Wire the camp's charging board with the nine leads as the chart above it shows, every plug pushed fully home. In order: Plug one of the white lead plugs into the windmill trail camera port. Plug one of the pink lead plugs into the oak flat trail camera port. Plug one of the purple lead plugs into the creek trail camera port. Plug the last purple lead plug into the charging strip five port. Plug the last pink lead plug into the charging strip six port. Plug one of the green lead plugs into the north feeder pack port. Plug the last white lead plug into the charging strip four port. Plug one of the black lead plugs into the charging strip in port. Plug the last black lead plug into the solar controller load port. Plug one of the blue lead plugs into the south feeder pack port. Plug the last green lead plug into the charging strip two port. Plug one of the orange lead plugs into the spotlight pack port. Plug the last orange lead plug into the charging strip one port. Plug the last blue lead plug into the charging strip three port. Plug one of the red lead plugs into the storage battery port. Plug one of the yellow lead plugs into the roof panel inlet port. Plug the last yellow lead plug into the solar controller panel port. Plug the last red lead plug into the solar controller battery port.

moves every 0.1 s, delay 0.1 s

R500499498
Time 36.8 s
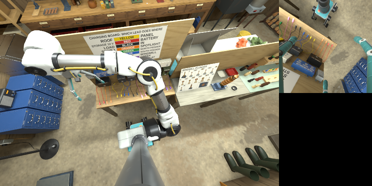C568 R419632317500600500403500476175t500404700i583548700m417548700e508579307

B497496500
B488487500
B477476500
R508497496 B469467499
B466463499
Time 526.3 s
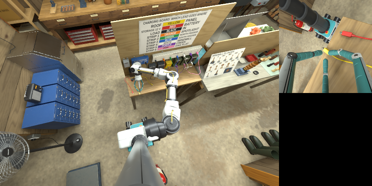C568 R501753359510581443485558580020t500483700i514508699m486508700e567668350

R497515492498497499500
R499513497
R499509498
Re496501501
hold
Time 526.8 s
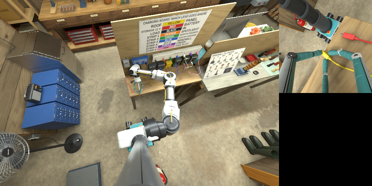C568 R500758357513580441483561578019t500483700i514507699m486507699e563672350

R499501498i501502501
Rt500503500i499500501m502501501
Rt500503499i498500500m503500499
Rt500509497i490495497m511496496
Rt500515494i482491492m520491492
Rt500518493i477488490m524488490
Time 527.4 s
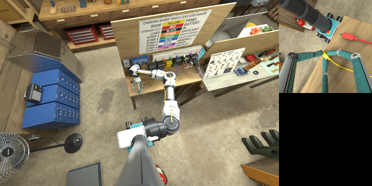C568 R500759357513580441483561578013t500487698i511505698m488505698e563672351

Rt500515495
Ri477490490
R500498499
R500496499t500512496i477491490m523491490
R500493499
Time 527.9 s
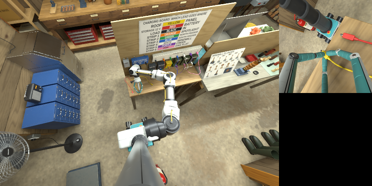C568 R500758357513579441483561578007t500492696i510503698m490503698e563672351

R500490499
R500489499t500509497i476491490m524491490
R499489498
R499491498
R499492499t500508497i475492489m525492489
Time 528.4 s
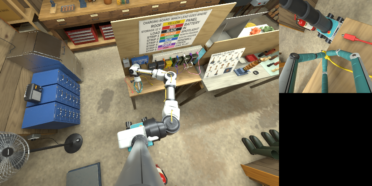C568 R500755357513580441483561578006t500494696i510504698m490504698e564670351

hold
R499496499
Rt500507498i474492489m526492489
hold
Ri474493489m526493489
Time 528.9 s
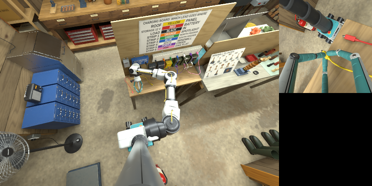C568 R500754357513580441483561578005t500494696i510504698m490504698e564669351

hold
hold
R499493497501495501500t500506498i474494489m526493489
R498486494502490501500m526494489
R496473490504480502500
R495463487505471503500t500505499e491474505
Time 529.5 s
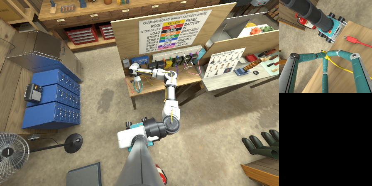C568 R500751356516580443478559577005t500495696i510505698m490505698e564669351

R492452485506460504500e483452507
R490445484506452504500i474494489e476434507
R489442485505446504500e470426503
R488442488504442503500m526494489e467425498
R486445492503440502500t500504499e466424492
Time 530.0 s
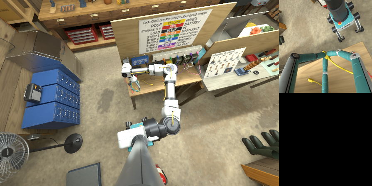C568 R498730352541587471429550549006t500495696i510505698m490505698e555643353

R485449495502440500500m527495489e467430488
R483454500502440499500i474495489e471435484
R482458505501440498500e480450485
R481464511502440497500t500503499i473495489e488463487
R480468516503440495500
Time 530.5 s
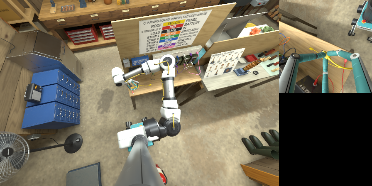C568 R493713356549587509414549488006t500495697i510505698m490505698e545622349

R479473520505440494500
R478476524507441493500t500502500
R479480529508442493500e519491496
R480484534510443493500e528494497
R480488540512445494500e539506501
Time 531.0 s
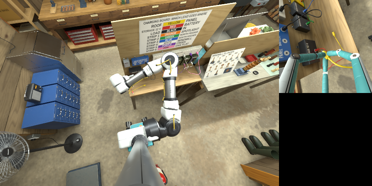C568 R483703370528580553458560432006t500494697i510505698m490505698e548614346

R481492543513449495500t500502499e547515503
R483495544514455496500i472495488e547519502
R485497543514462497500m528495489e545519501
R487498539512470498500t500501500e539517500
R489499534510477500500e531515499
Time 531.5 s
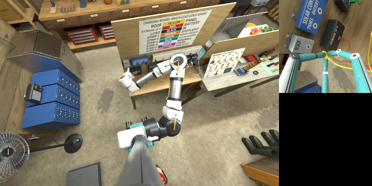C568 R474700389493568573505573432006t500494697i510505698m490506698e564619346

R492500526507484500500e523512499
R495500518505490501500
R497500510503494500500
R498499504
hold
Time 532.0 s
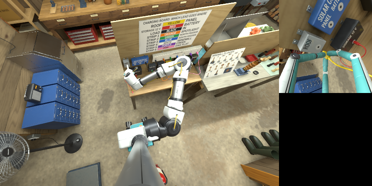C568 R471700397482563575515577438006t500494697i510505698m490505698e569622346

Rm528494488
R499499499500500501500
hold
hold
R499497505498500499500
R498495510496499498500
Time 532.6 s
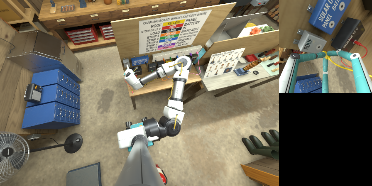C568 R471700397481563575514578439006t500494697i510505698m490505698e569623346

R497495513496499498500
R497496511
R497498508
R496500505
R496502503
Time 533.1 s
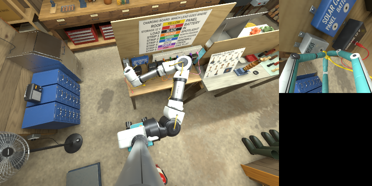C568 R470699402482566572516575436006t500494697i510505698m490505698e569621346

R496502502
R497501501
hold
hold
hold
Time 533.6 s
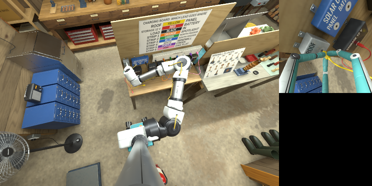C568 R469700403482567572516575436006t500494697i510505698m490505698e568622346

R499499501t500502499i469493486m531492485
R499498502t500503499i468493485m533492484
R499498503i468493486m532492485
R498497504i469494486m531493486
R498497504
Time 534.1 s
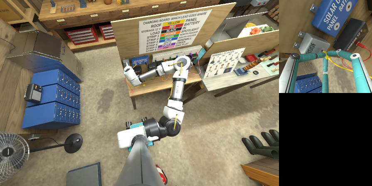C568 R469700404482567572517575435006t500495697i510506698m490505698e568622347

R498497505t500502500
R498497506
R499497506
R498498507
R498498507
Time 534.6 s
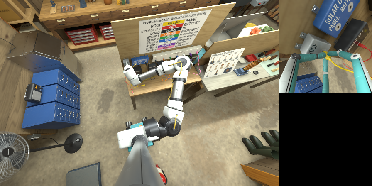C568 R469700405482567572517574435006t500496697i510507698m490507698e568622347

R498498507
R498499508
hold
hold
hold
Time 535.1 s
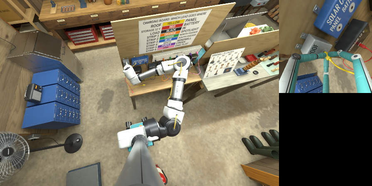C568 R468699406482567572517574435007t500497696i509509698m490508698e568622348

hold
Rm532490486
Rt500501500i467487485m535489484
R500499506t500502499
R501499507i467487484
Rm536489483
Rt500501500
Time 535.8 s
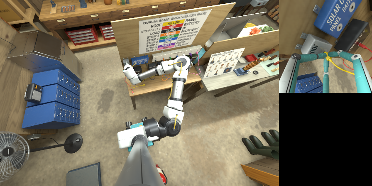C568 R468699406481567572517574435007t500497696i509510698m490509698e568622348

R500499508
R500499509
R499499509
R499499508i466488484
hold
